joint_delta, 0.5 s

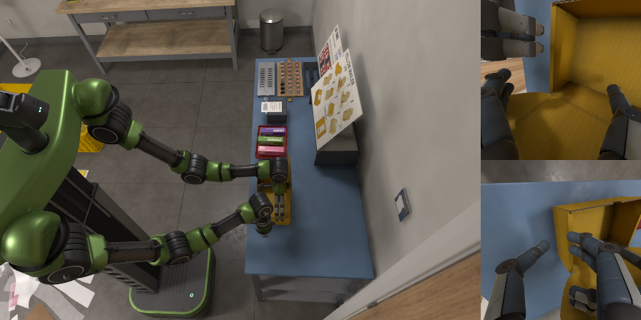R joints -28 30 70 -16 -105 -64, 597 71 897, 6 40 -91, -1 92 40, 27, tips 0 -26 145, 12 17 146, -12 19 145. L joints -2 31 68 -5 -98 -89, 657 135 897, 1 -57 -82, 1 82 -57, 126, tips 0 81 141, 12 -80 142, -12 -80 143. Torso joints 667. Base. Camera 620 -424 2155, -10 54 -83, 100 4 -9

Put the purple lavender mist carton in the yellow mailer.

R577366726477435466506t500500500i500507500m500504501 L473364778315376599500t500505497i500494497m500494497 B500500500
